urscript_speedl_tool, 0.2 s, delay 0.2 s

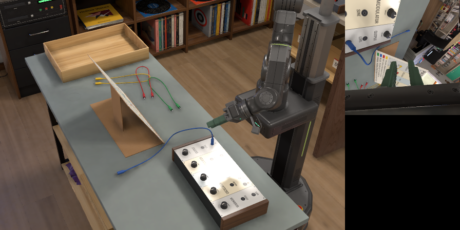R 143 1039 1216, -84 54 3, -43 -64 -64, 22. Base. Camera 2118, 0 63 77, 100 0 0

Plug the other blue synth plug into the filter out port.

speedl(in_tool([0.056, 0.148, 0.204, 0.55, -0.02, 1.31]), a=5)
rq_move(204)
set_base([0.000, 0.000, 0.00])
